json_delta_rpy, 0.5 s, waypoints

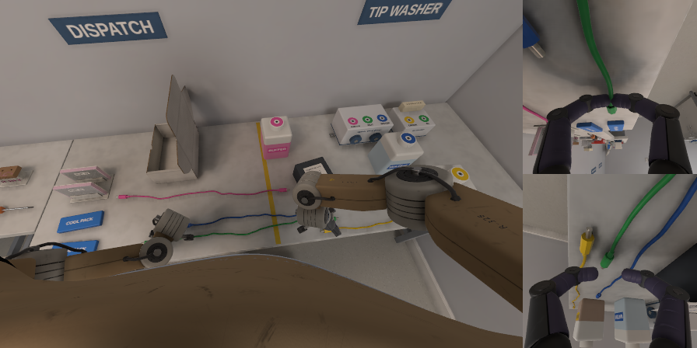R 321 -210 835, 27 -44 -85, 86 52 0, 29, tips 0 -23 130, 0 22 131. L 182 377 815, -7 54 -84, -99 -14 0, 0, tips 0 10 130, 0 -7 131. Base. Head 6 60. Camera 80 8 1526, 49 5 -87, 10 -100 0

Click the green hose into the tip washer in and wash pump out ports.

{"right": {"position": {"x": -10.2, "y": 43.8, "z": 1.2}, "rotation": {"roll": 3.1, "pitch": 2.1, "yaw": 2.6}, "grip": 0.22, "thumb": {"thumb_x": 0.0, "thumb_y": -0.2, "thumb_z": -0.2}, "index": {"index_x": 0.0, "index_y": -0.2, "index_z": -0.7}}, "left": {"position": {"x": -11.0, "y": 44.8, "z": 4.1}, "thumb": {"thumb_x": 0.0, "thumb_y": -4.9, "thumb_z": -3.0}, "index": {"index_x": 0.0, "index_y": 8.6, "index_z": -4.9}}, "base": {"forward": 0.2, "left": 0.2, "turn_left": 0.0}, "head": {"pan": 0.0, "tilt": -0.1}}
